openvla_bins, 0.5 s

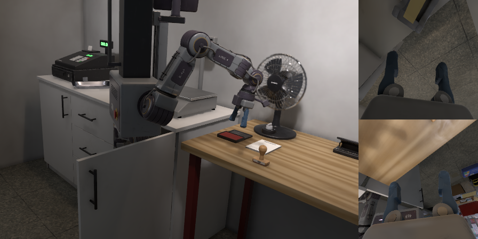R 230 7 1244, -28 94 21, 34 30 -89, 72. L -328 213 1873, 7 96 29, -11 29 -95, 72. Base. Camera 866, 6 -95 -29

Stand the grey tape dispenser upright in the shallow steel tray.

128 128 128 128 128 128 255 192 125 130 122 177 138 255 128 128 128
